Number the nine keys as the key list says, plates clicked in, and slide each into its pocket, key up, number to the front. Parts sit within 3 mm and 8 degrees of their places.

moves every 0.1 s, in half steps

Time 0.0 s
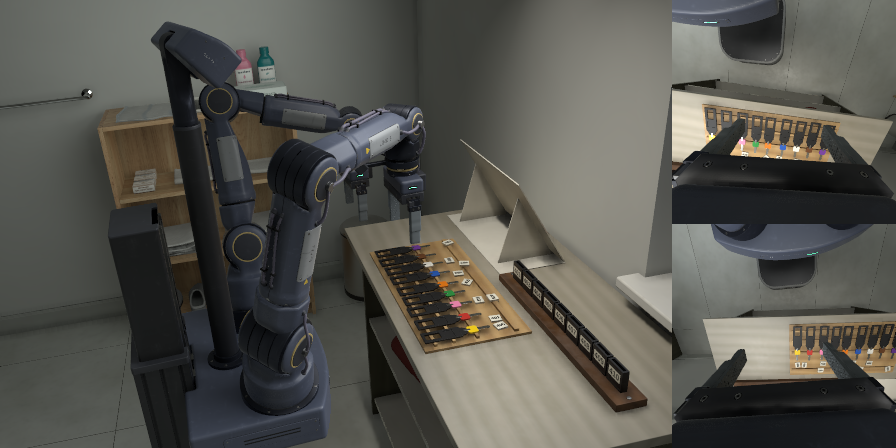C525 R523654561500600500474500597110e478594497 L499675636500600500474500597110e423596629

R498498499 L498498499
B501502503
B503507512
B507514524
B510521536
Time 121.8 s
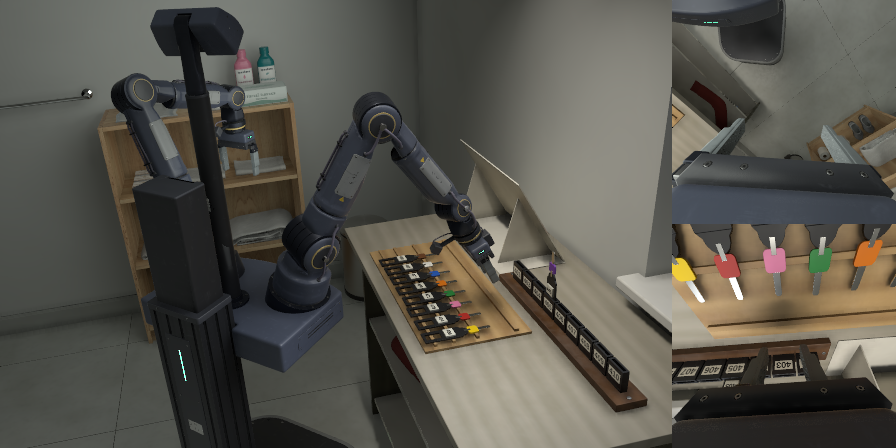C525 R579720620536593507480501598044e513603598 L413675725500600500416500555110e361597670

R411522556486500574500
R412522541487500571500
R411522522487500571500
R407520504487500571500
R408518489489500564500
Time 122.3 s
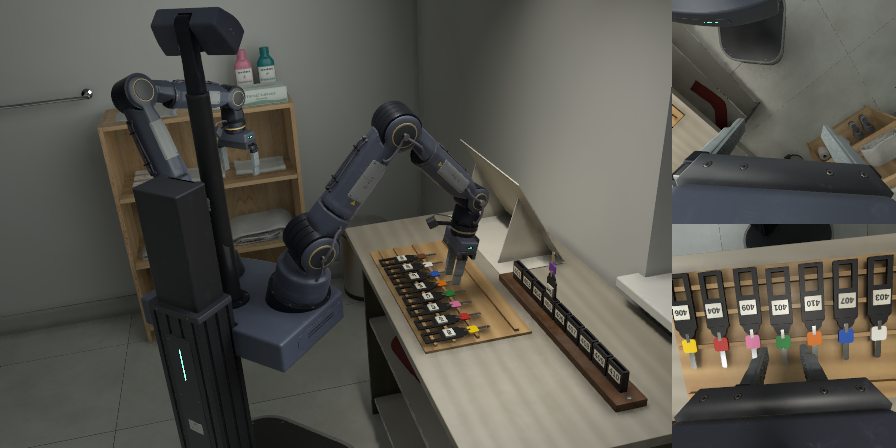C525 R556725627473596494479500598044e524610603 L413675725500600500416500555110e361596669

R419516482490500554500
R441520481493500536500
R467522488496500520500
R483520493
R495514497
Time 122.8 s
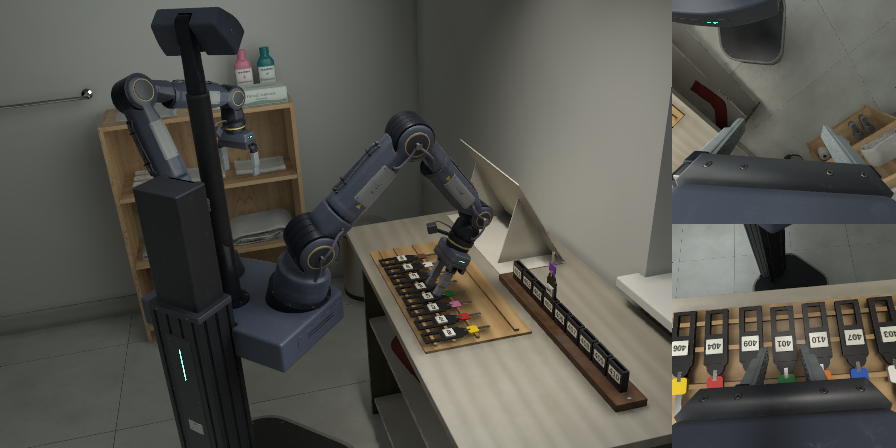C525 R545730624451587490480500598044e531617606 L413675725500600500416500555110e361596669

R497508499
hold
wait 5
R499502498
R500508500498502501500
R500514500
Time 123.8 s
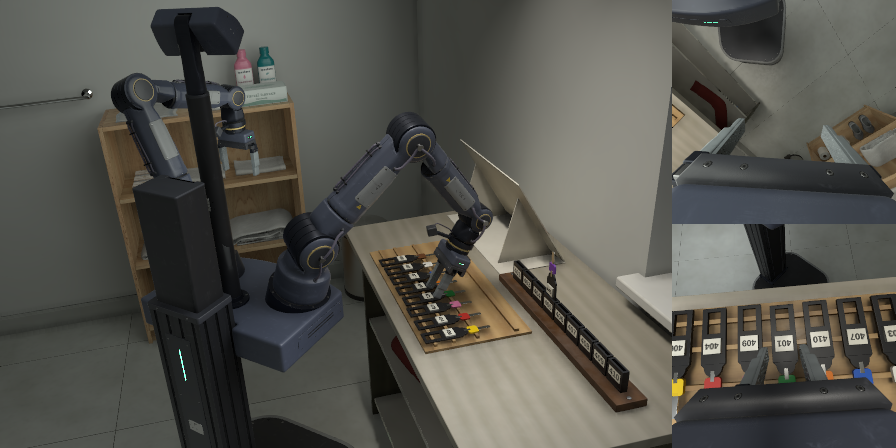C525 R545732624451587490480500598044e532619607 L413675725500600500416500555110e361596669

R500518500
R499516498
R497512499
hold
hold
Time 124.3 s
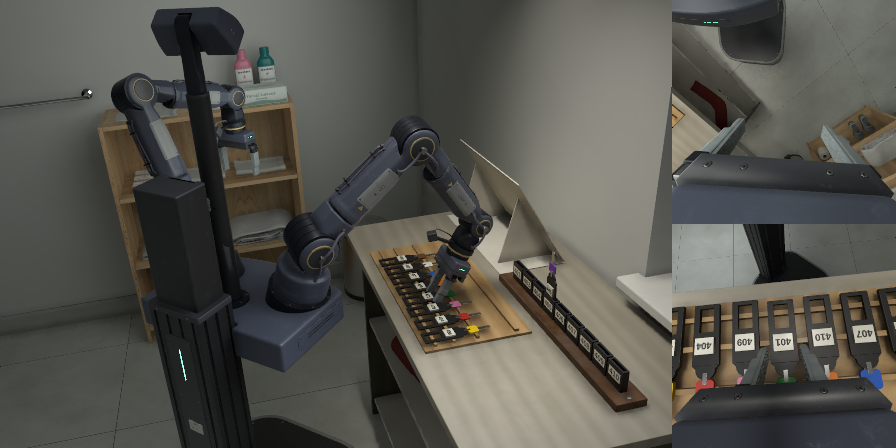C525 R545736624451586490480500598044e534621608 L413675725500600500416500555110e361596669

hold
R500498500500500500460
R500498500500500500460
R499498498500500500460
hold
R497500499500500500460
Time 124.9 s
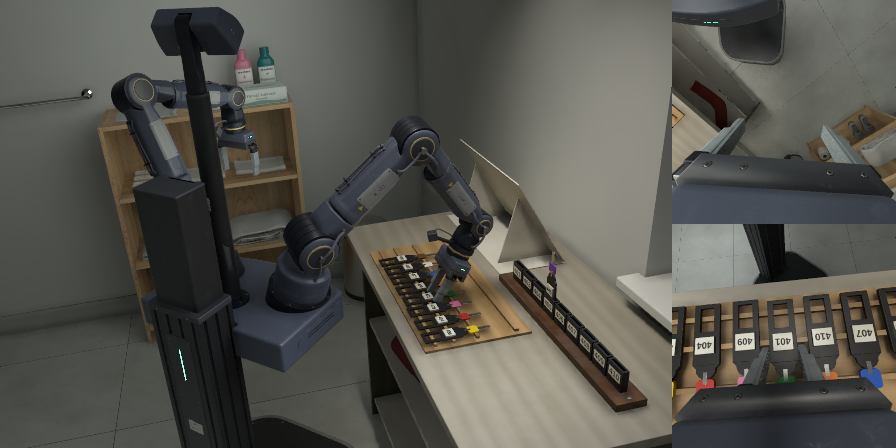C525 R545736624451586490480500598040e534621608 L413675725500600500416500555110e361596669

hold
R498492501
R497482499
R502470499503500497500
R506462500506502494500
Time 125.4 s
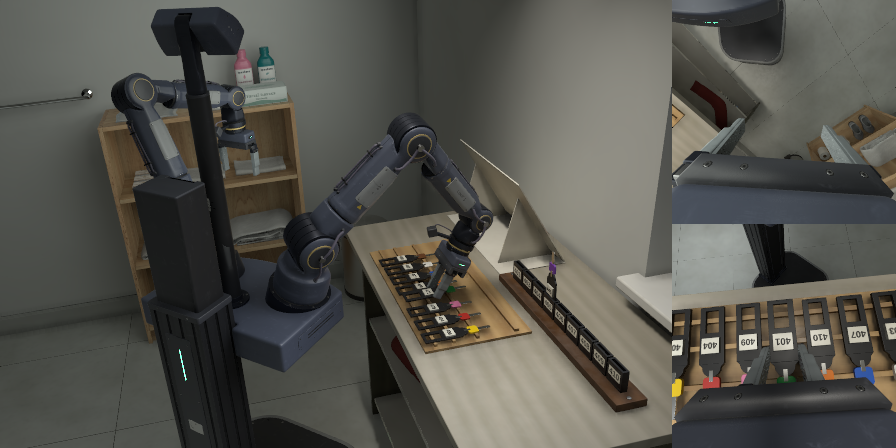C525 R545731624452587491481499598039e532619607 L413675725500600500416500555110e361596669

R518460505512504486500
R535466512523506472500
R554470517530508457500
R569466518537508444500
R579460519536504436500
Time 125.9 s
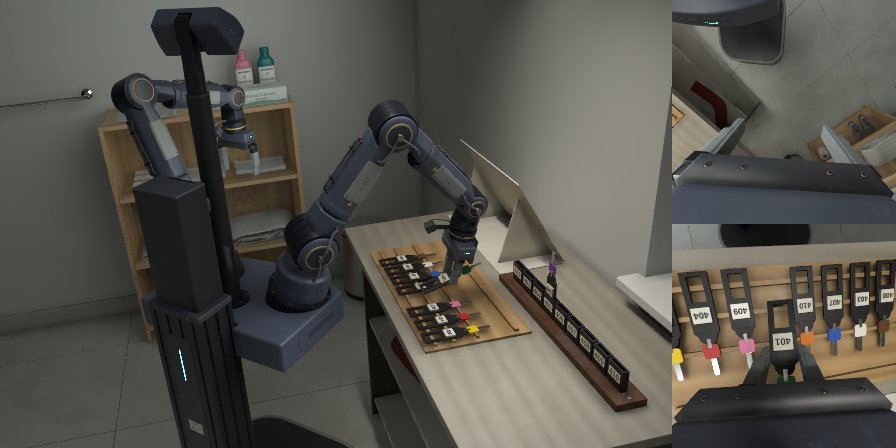C525 R559722628486598516483481597039e521608597 L413675725500600500416500555110e361596669

R581454518531500431500
R583452518524500429500
R585450515517500427500
R577454511508502432500
R563460507503506442500
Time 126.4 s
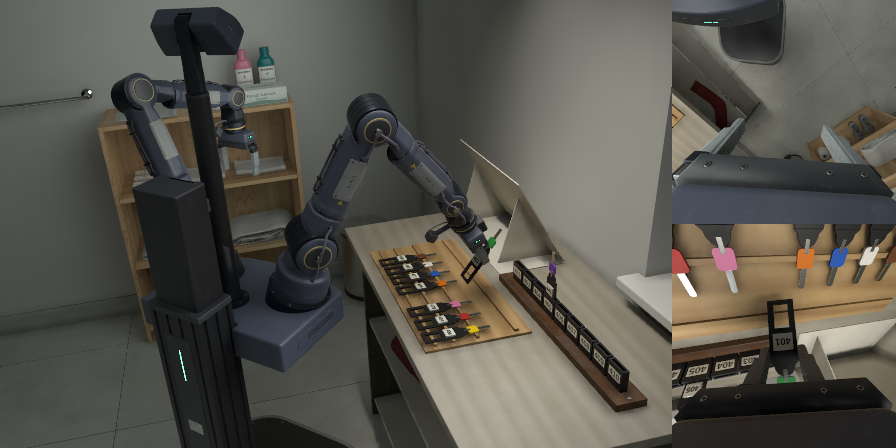C525 R580711632544584530470482594039e510602589 L413675725500600500416500555110e361596670

R557462509502508447500
R557460509499510446500
R563456507496516442500e507502563
R559458502494518447500
R554468498494518460500
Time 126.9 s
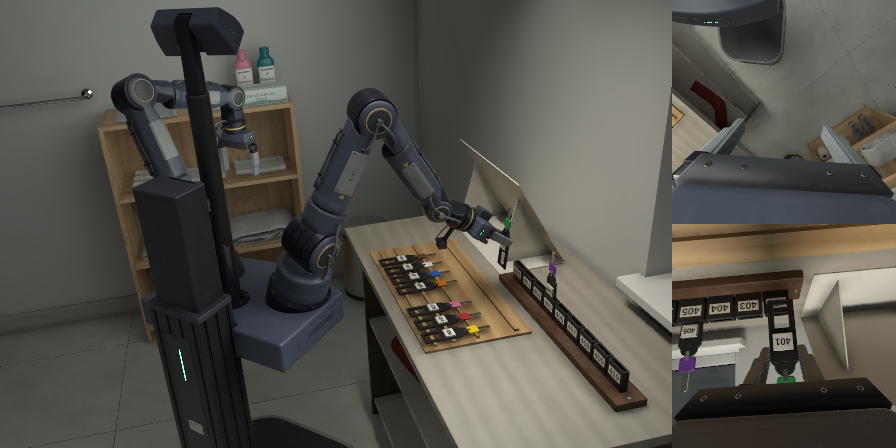C525 R595701634581555521477498597039e510602601 L413675725500600500416500555110e361597669

R545482502497512476500
R542494506500504487500
R533500506501500496500
R522502503
R511500503
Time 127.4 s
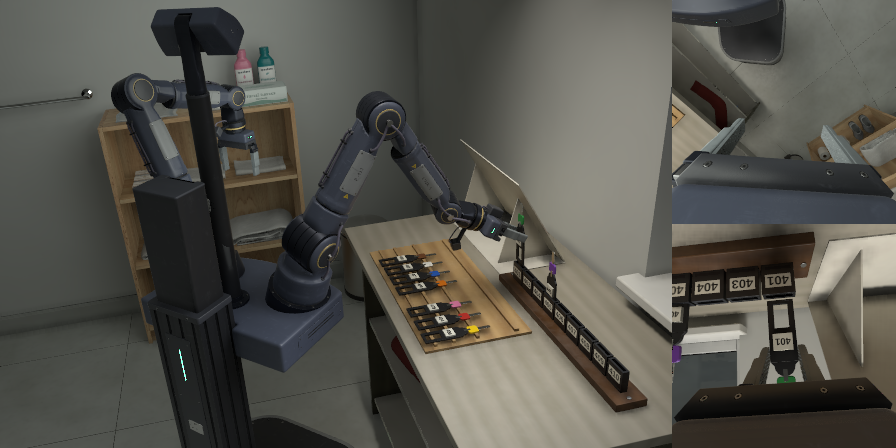C525 R605700635585549517480500598039e515605608 L413675725500600500416500555110e361597669

R504500499
hold
hold
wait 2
R497502499
R497508499
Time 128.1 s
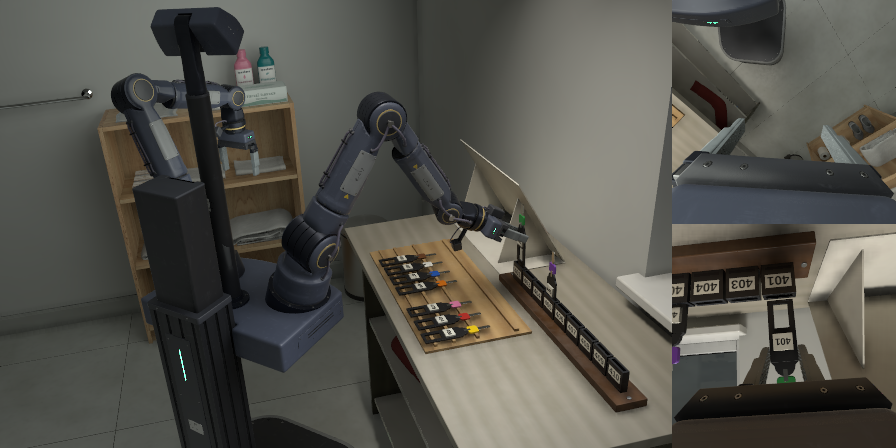C525 R605700635585549518480500598039e516606608 L413675725500600500416500555110e361597669

R497516499501502502500
R499524498
R499532498
R497536499
R497538499
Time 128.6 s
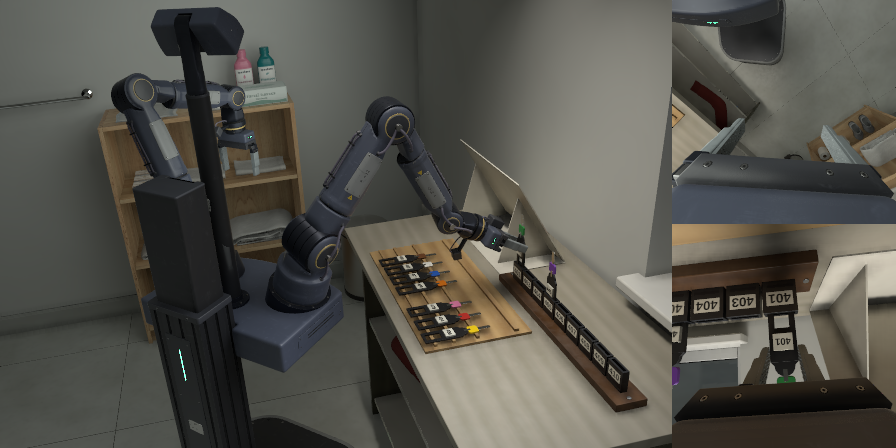C525 R605709635585550517481500598039e521609611 L413675725500600500416500555110e361597669

R497536499
R497528499
R497518499
hold
hold
hold
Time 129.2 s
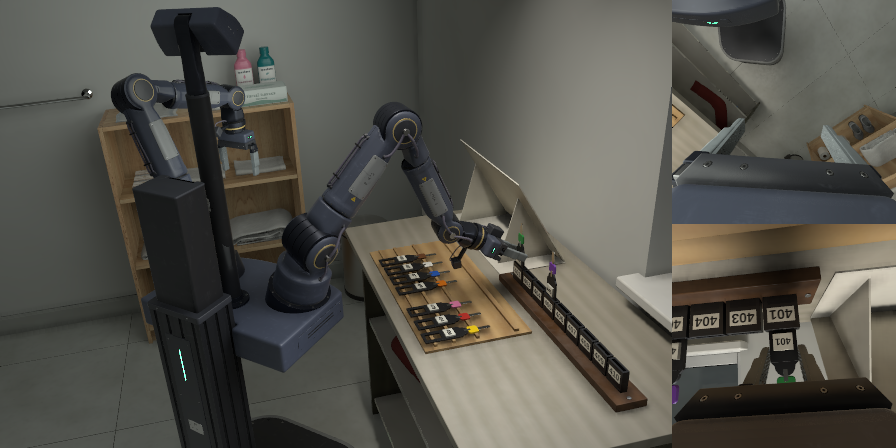C525 R605714635585549517481499598039e525613614 L413675725500600500416500555110e361596669

R497502499500500500510
R497502499500500500506
hold
hold
hold
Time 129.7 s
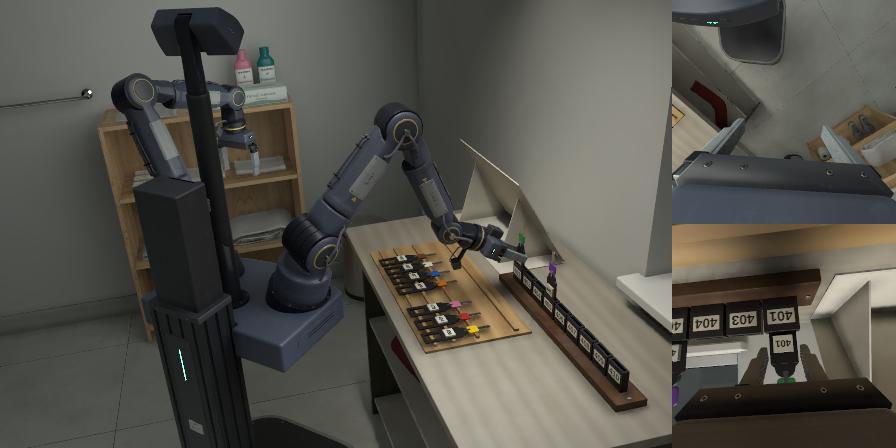C525 R605714635585549517481499598045e525614614 L413675725500600500416500555110e361597669

hold
R497496499
R486494496
R471492495
R455492496498500507500
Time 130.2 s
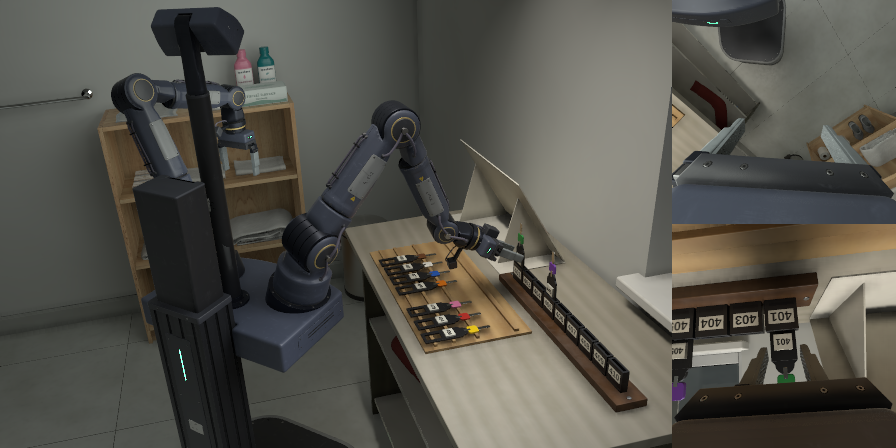C525 R601714634585550517481500598045e524612613 L413675725500600500416500555110e361597669

R444496501497500516500
R437506514493500530500
R433518526491500543500
R435522533492500547500
R435522533492500547500
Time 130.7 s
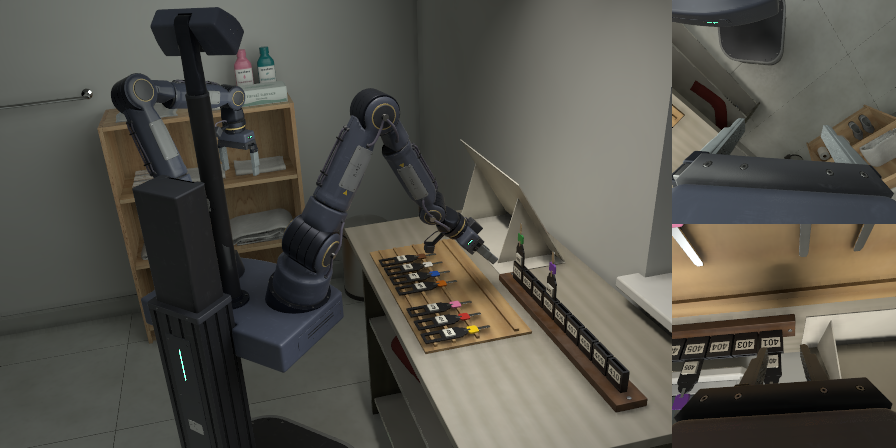C525 R584717640564576513481500598045e513605616 L413675725500600500416500555110e361597669

R437518533491498545500
R435516540492498547500e426516629
R420518544489500558500e434532624
R405522545486500567500e457542602
R394522544484500574500
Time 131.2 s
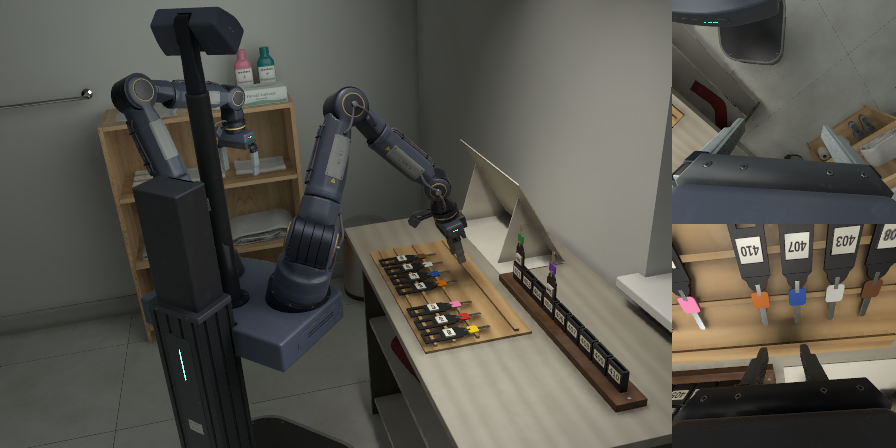C525 R564722651519598504480500598045e496610645 L413675725500600500416500555110e361596669

R395522546484500574500
R391520547483500577500
R399516545485500572500
R415514537488502562500
R439514526492502547500e535550524
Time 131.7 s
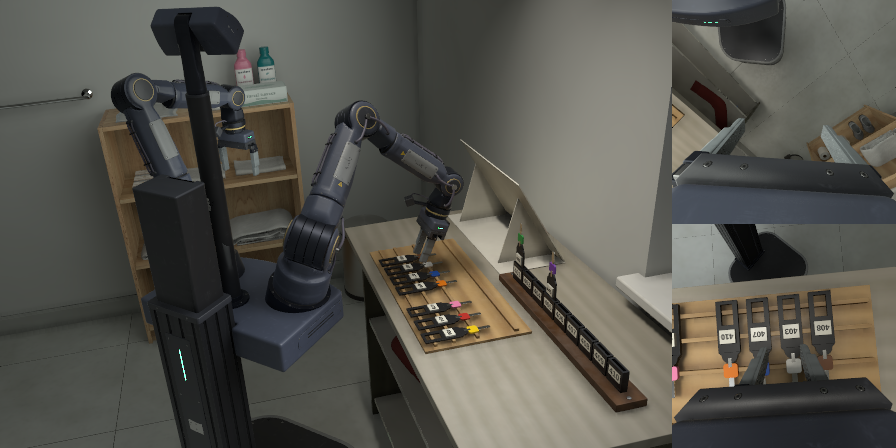C525 R539727663460591492480500598045e503622655 L413675725500600500416500555110e361596669

R462520514495500529500e525540519
R481522506498500513500e519528513
R494518500
R499510498501500502500
R499504498
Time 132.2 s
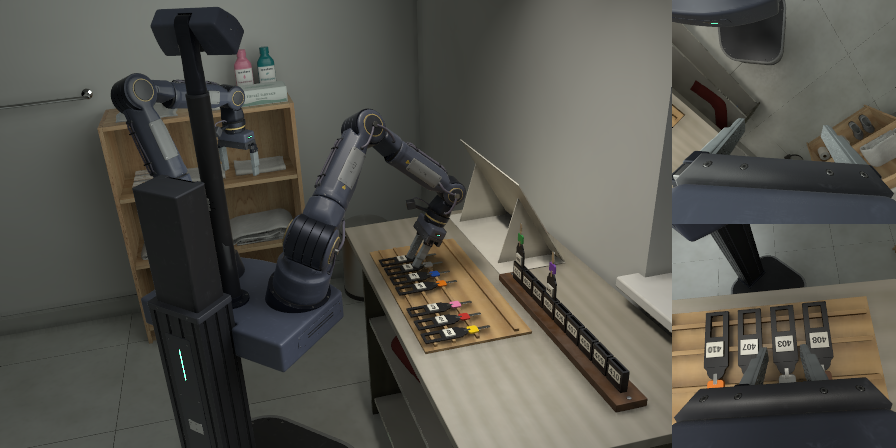C525 R536731665451587490480500598045e507628659 L413675725500600500416500555110e361596669

hold
hold
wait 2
R500504500
R500508500
R499514498
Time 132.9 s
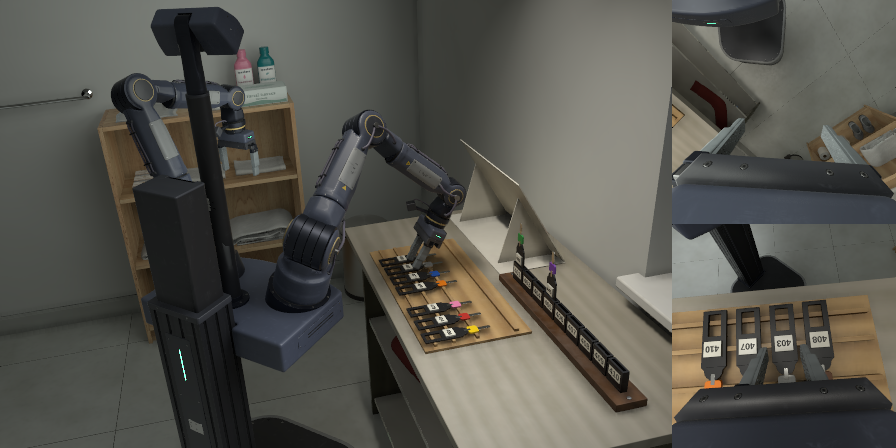C525 R536732665451586490480500598045e507629659 L413675725500600500416500555110e361596669

R497520499
R499518498
R499512498
hold
hold
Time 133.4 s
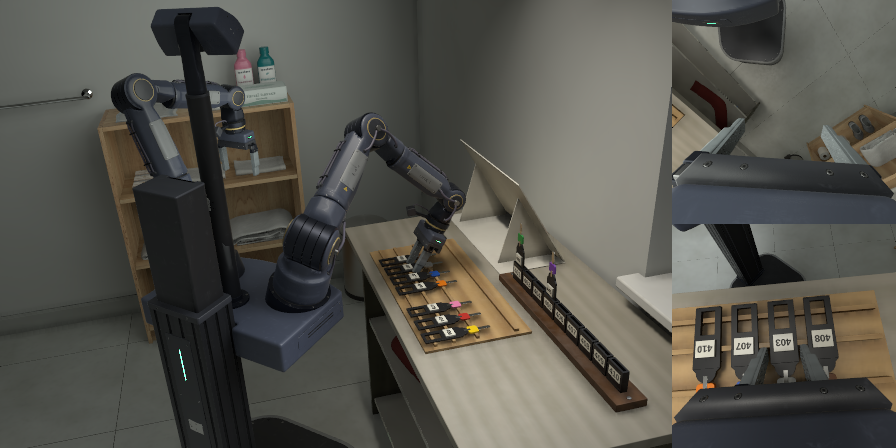C525 R536736665451586490480500598045e508631660 L413675725500600500416500555110e361596669

hold
R499498498502500499460
R500498500502500499460
R500498500500500500460
R499500498
R499500498500500500490
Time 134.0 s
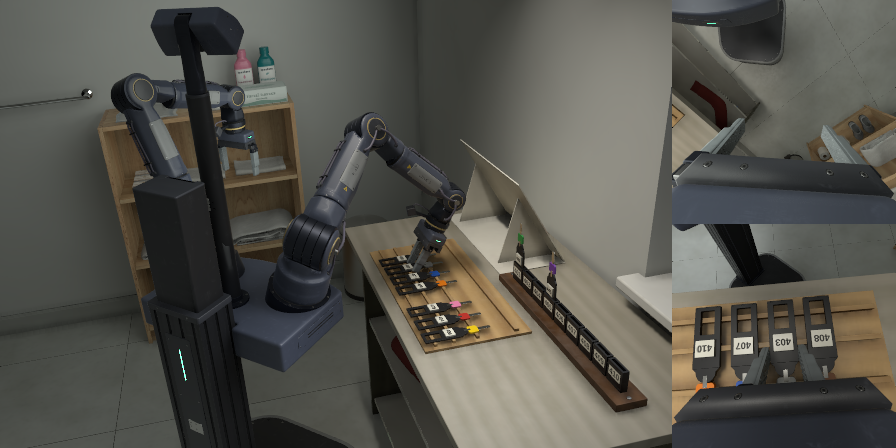C525 R536736665451587490480500598040e508631660 L413675725500600500416500555110e361596669

R499500498500500500490
R499492498500500500490
R499480498
R505466494501500496500
R513460488503500489500
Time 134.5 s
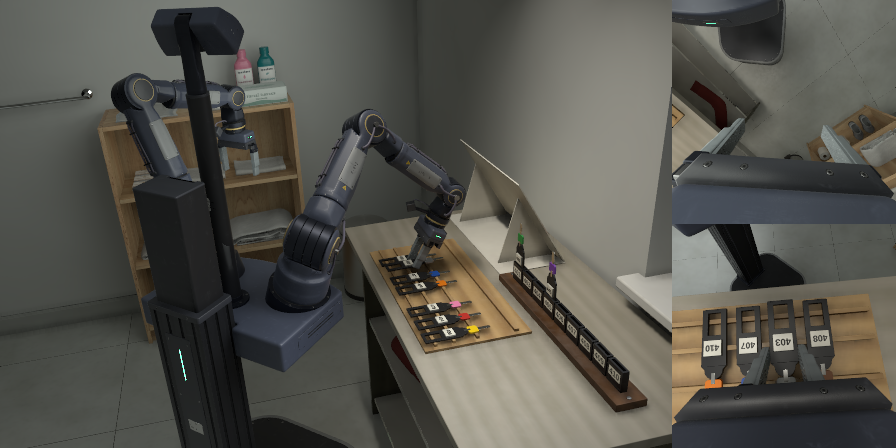C525 R537731665453588491480500598039e507628658 L413675725500600500416500555110e361596669

R535460472505500475500e472458479
R563464455509500457500e466448471
R587464439512500439500e459436458
R603458427513500429500e460432448
R611454421516500424500e465436438
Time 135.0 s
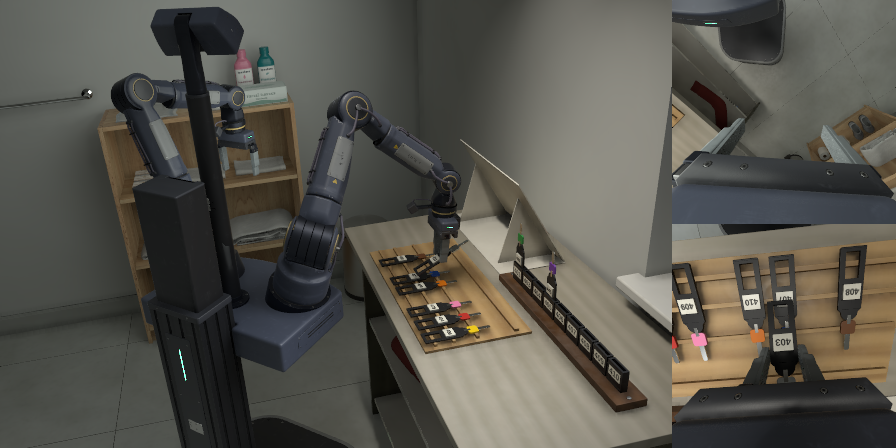C525 R554722653492600499480500598039e498613649 L413675725500600500416500555110e361596669

R615450419517500421500
R610450423514500424500
R598452431512502431500
R585458437512502439500
R572464443511500448500
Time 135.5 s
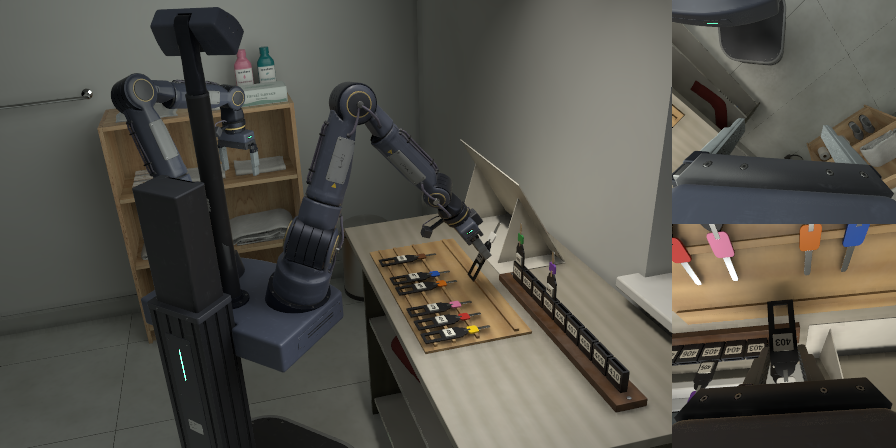C525 R583710632557581512480499598039e501600621 L413675725500600500416500555110e361597669

R562464451509500455500e546494368
R556462459508502458500
R554462464508500460500
R556466465507500462500
R557472467508500466500e532518494
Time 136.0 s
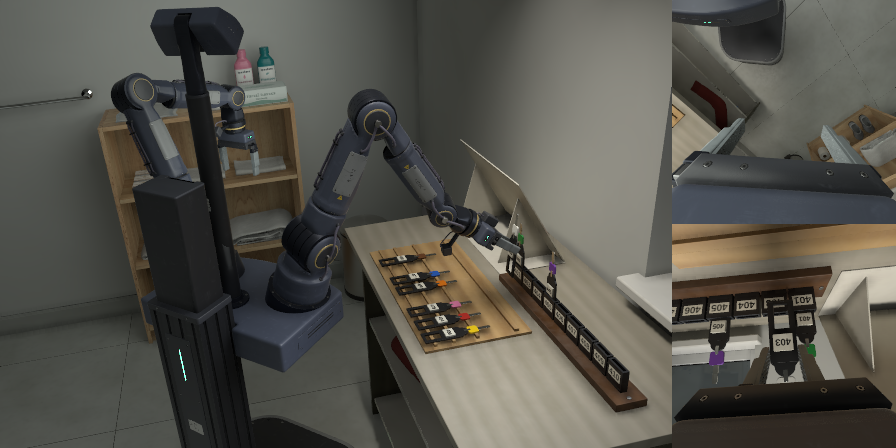C525 R598701622582555516481500598039e510601599 L413675725500600500416500555110e361596670

R551484484505500477500
R546494498
R533500504
R521502502
R508500499
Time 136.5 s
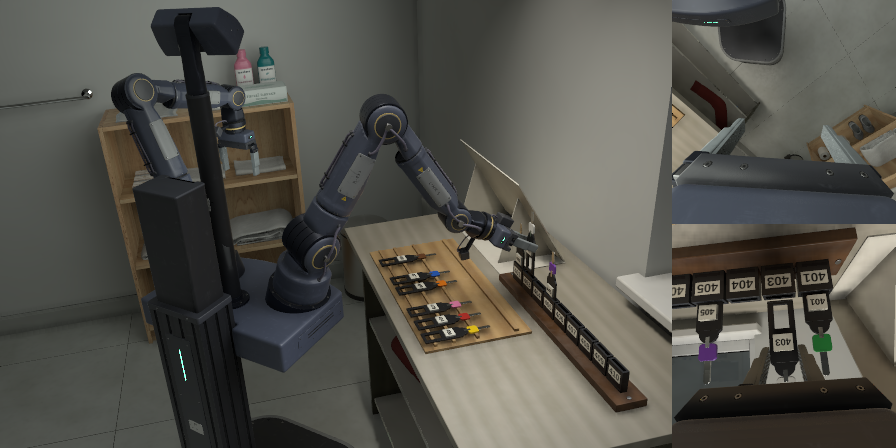C525 R608700621585549517481500598039e516605601 L413675725500600500416500555110e361596669

R502498499
hold
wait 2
R497502499
R497508499501498497500
R497516499
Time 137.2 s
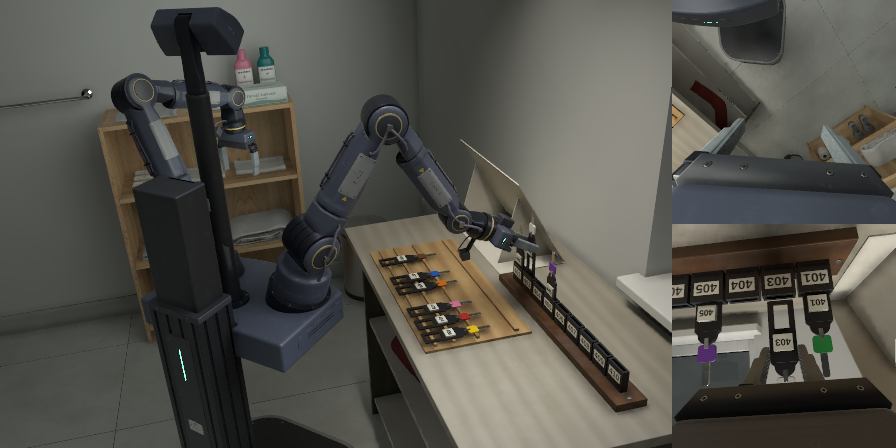C525 R608701622586549517480500598039e517606602 L413675725500600500416500555110e361596669

R497524497
R497530499
R497536499
R499538498
R499536498
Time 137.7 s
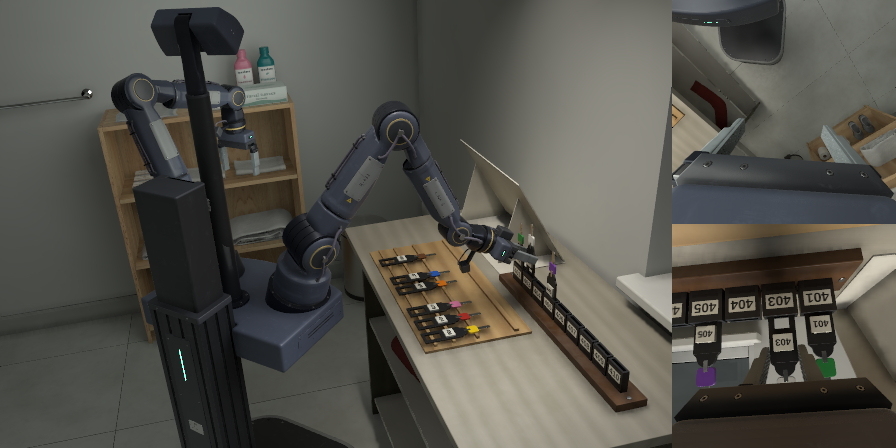C525 R608710621586548518480500598039e524611605 L413675725500600500416500555110e361596669

R497528499
R497516499
R497506499
hold
hold
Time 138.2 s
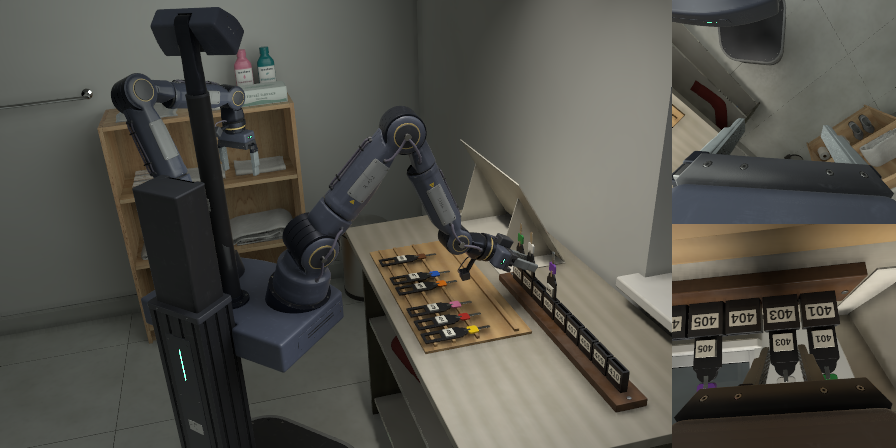C525 R608714621586548518480500598039e527614606 L413675725500600500416500555110e361596669

R498500501501500502510
R498500501501500502507
hold
R497500499
R497500499500500500500
hold
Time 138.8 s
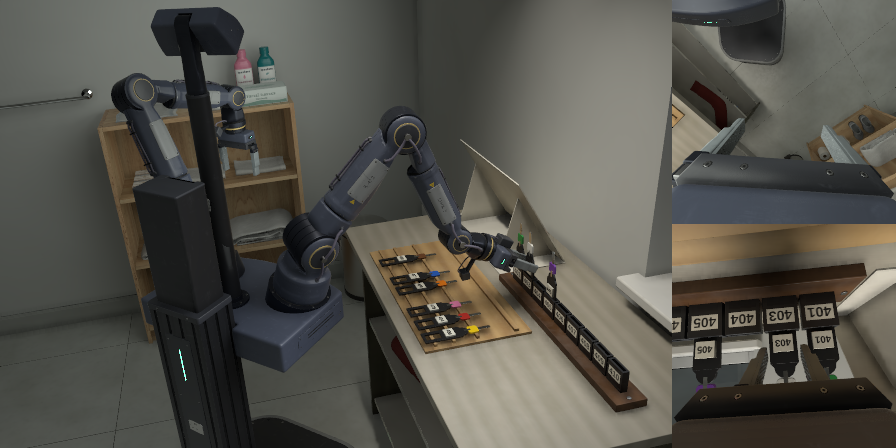C525 R608714621586548518480500598046e527614606 L413675725500600500416500555110e361596669

R491496497
R477492495
R460490498499500504500
R443494506497500511500
R433502526495500525500
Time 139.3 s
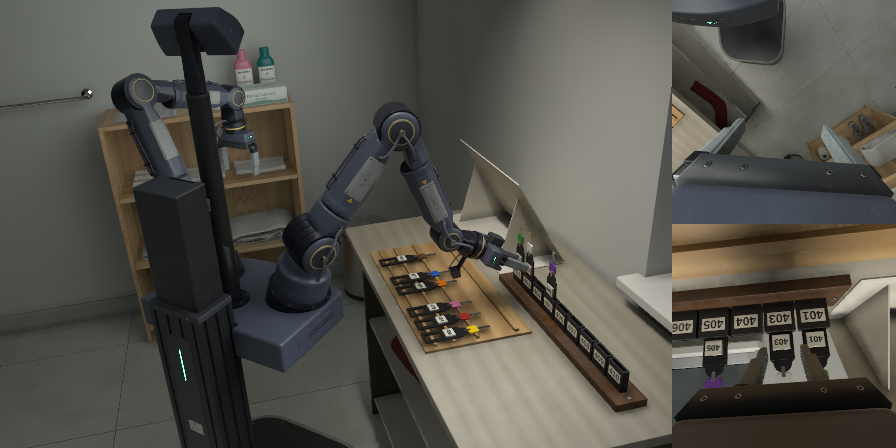C525 R600713621584552517480500598046e523610605 L413675725500600500416500555110e361596669

R422516550490500541500
R420522565489500552500
R425522568489500552500
R430520564492500547500
R426518565492500549500
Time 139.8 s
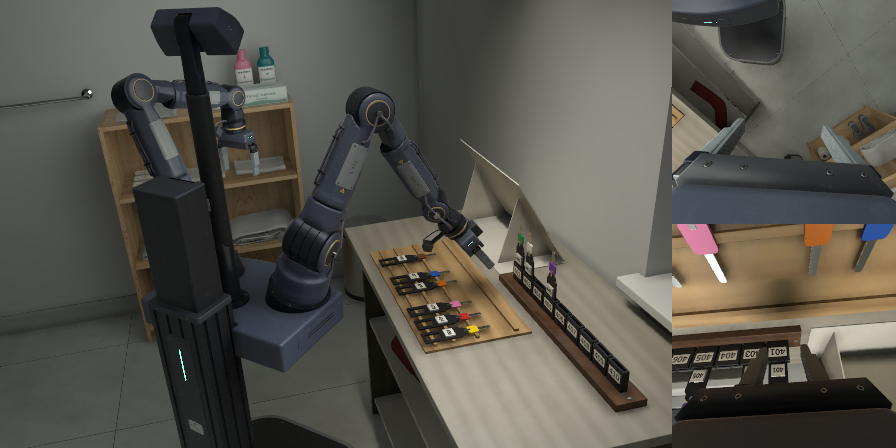C525 R581719637556582511480500598046e509604620 L413675725500600500416500555110e361596670

R410518579489500558500
R396518590486500567500
R390520590485500570500
R389520586485500572500
R389520588485500572500
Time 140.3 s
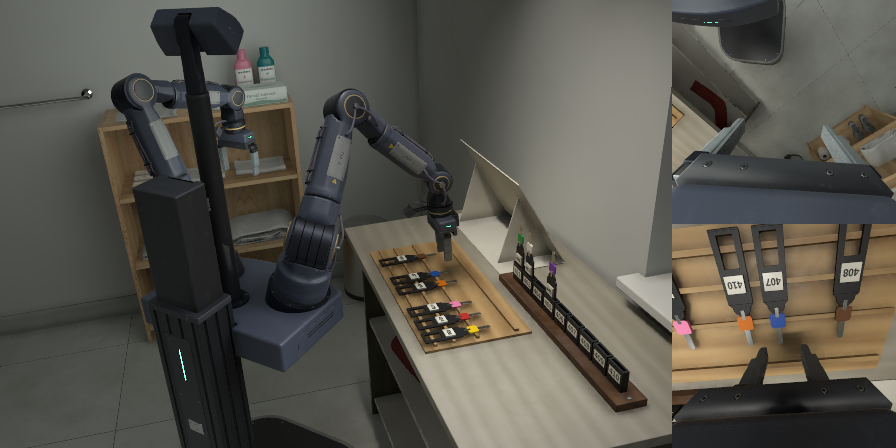C525 R555724659501600501480500598046e497613648 L413675725500600500416500555110e361596669

R393518587485500572500
R406514574487500563500
R426514557490500549500
R455518535495500531500
R476522518499502517500
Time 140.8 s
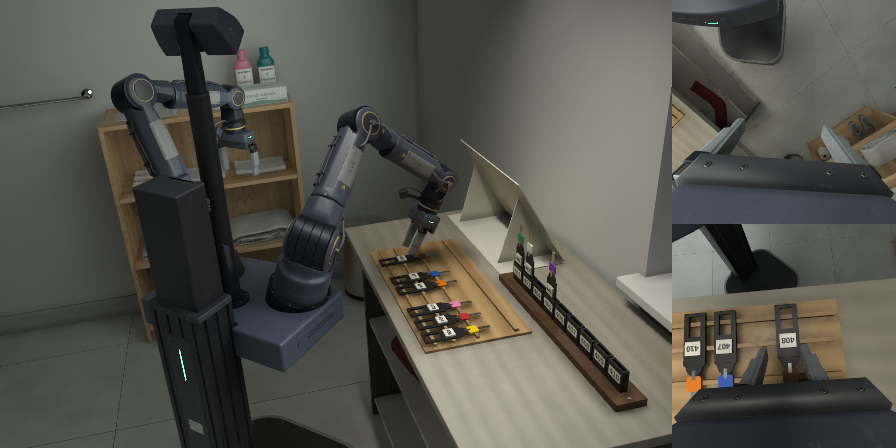C525 R534727677456589490480501598046e505627658 L413675725500600500416500555110e361596669

R491518505501502508500
R497512499
hold
R499502498
R499500498
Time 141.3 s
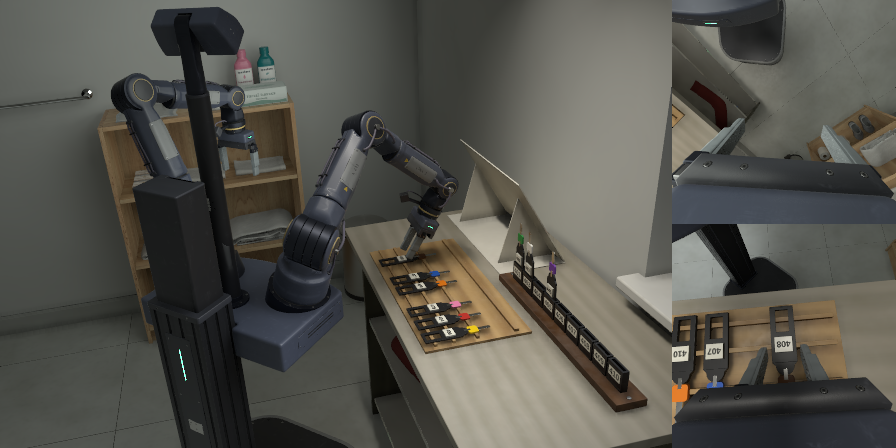C525 R532731678451587490480500598046e507629659 L413675725500600500416500555110e361596669

hold
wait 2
R499502498
R501508497
R501514497
R500518500499500498500
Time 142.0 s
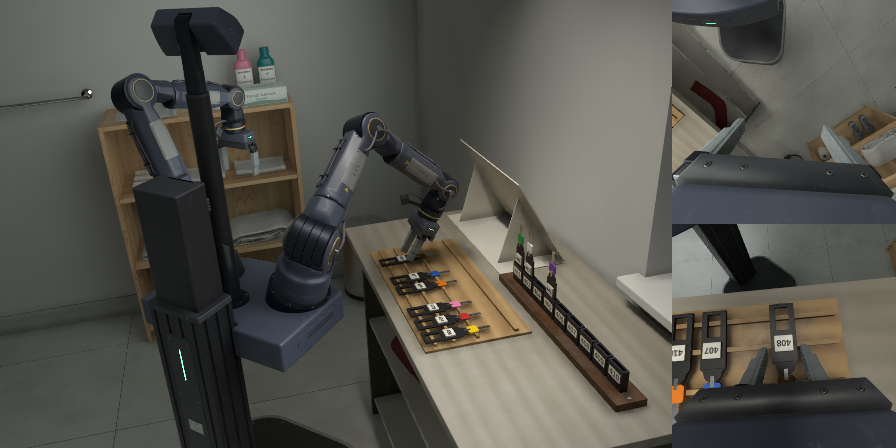C525 R533733678451587490480500598046e507630660 L413675725500600500416500555110e361596669

R500518500
R499512498
hold
R499500498
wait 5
R501500497e497506505
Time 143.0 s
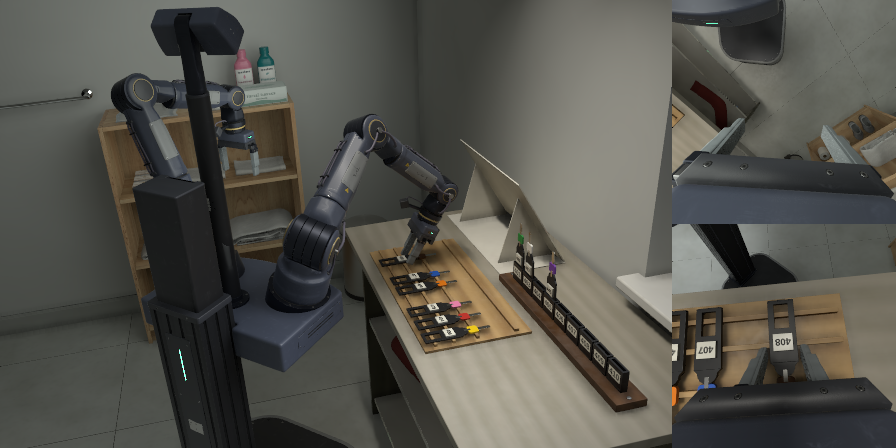C525 R533736679452587490480500598046e508632661 L413675725500600500416500555110e361596669

hold
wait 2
R499498498500500500460
R499498498500500500460
R499498498500500500460
hold
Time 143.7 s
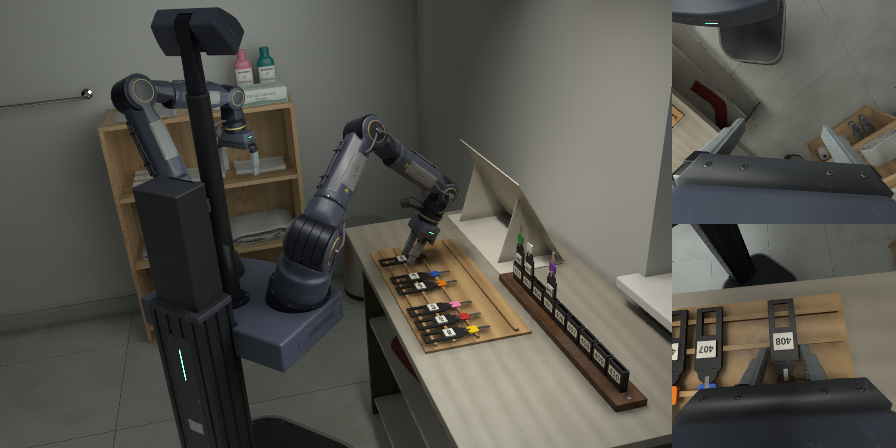C525 R533736678451587490481500598046e507633661 L413675725500600500416500555110e361597669

R499500498500500500460
hold
R499492498
R499480498
R501468496
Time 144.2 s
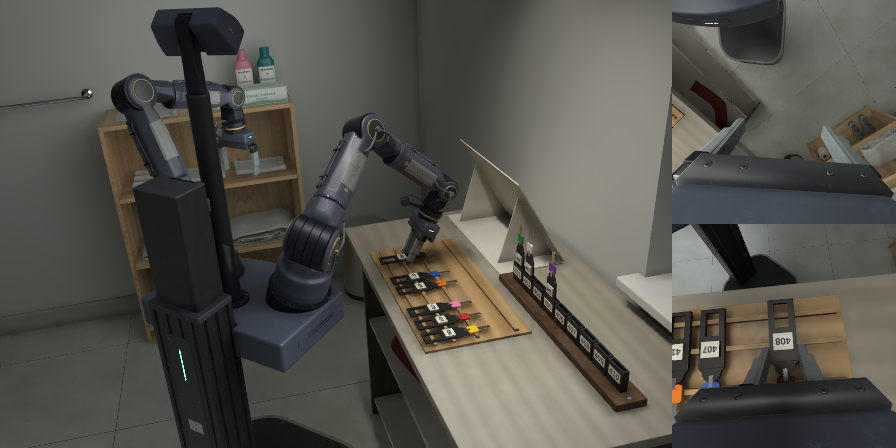C525 R533733678452587490481500598039e507631661 L413675725500600500416500555110e361597669

R506462487501500496500
R517462467503500489500
R534468443505500482500
R552472418506500473500e486450462
R563474402506500467500
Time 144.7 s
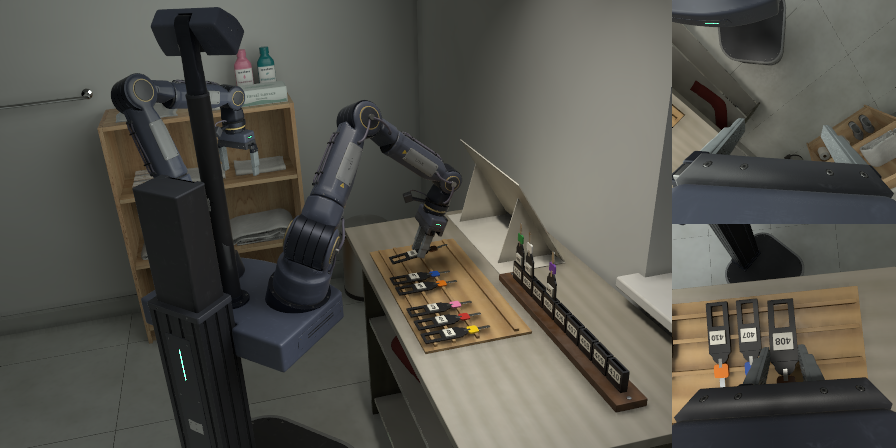C525 R542725665466594494481500598039e504621653 L413675725500600500416500555110e361597669

R567472395507500462500
R568470392507498462500
R568470390507500462500
R568472392507500462500e495458437
R570470392507500462500
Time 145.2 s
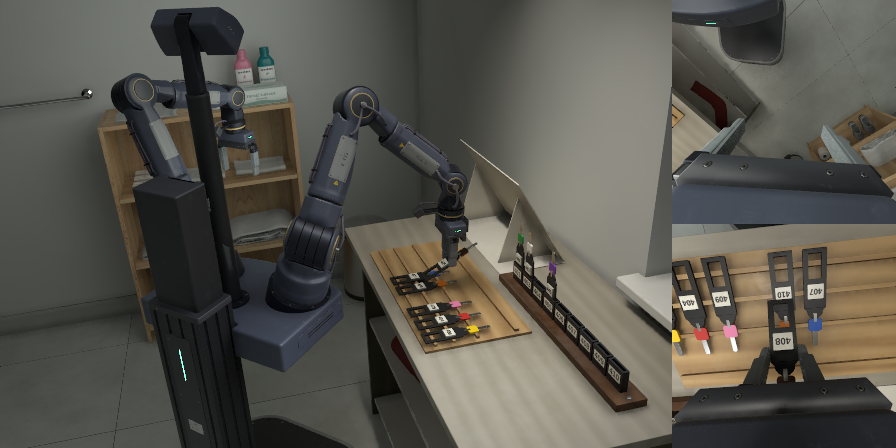C525 R558718639496600500481499598039e502607636 L413675725500600500416500555110e361596669

R570470392507500462500
R570472392506500460500
R570474390506500460500
R567474395507500462500
R567474395507500462500
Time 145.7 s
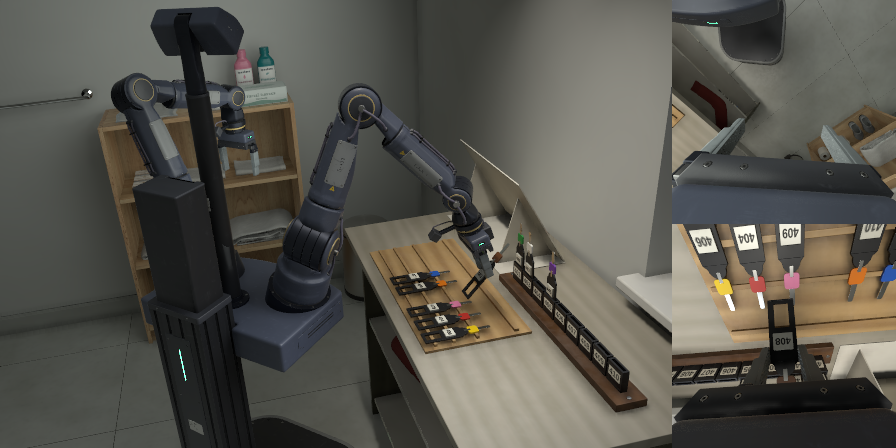C525 R578711608534594507480500598039e504599612 L413675725500600500416500555110e361596669

R564474398507500464500e509496405
R557476408507500468500e510504427
R553478416505500471500e512508446
R550480419505500471500e516510459
R546482420505500471500e522514470
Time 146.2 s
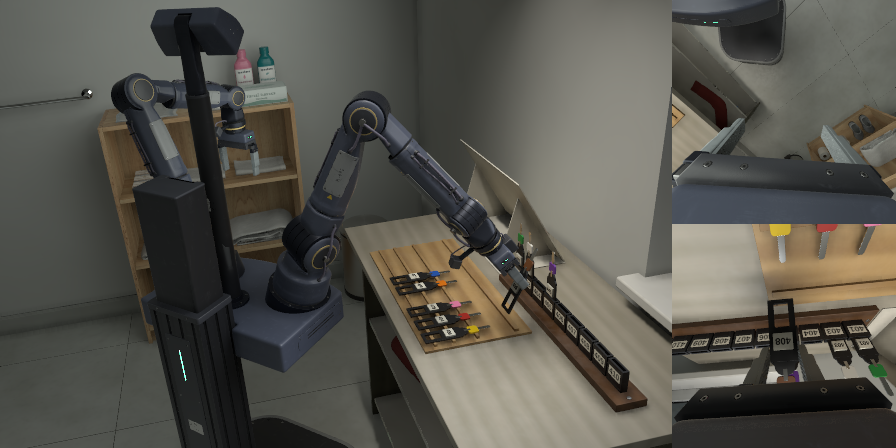C525 R593705585558580512480499598039e507600593 L413675725500600500416500555110e361597670

R549482417505500471500
R557480408506500467500
R562476398505500463500
R563474394505500463500
R558478404506500467500
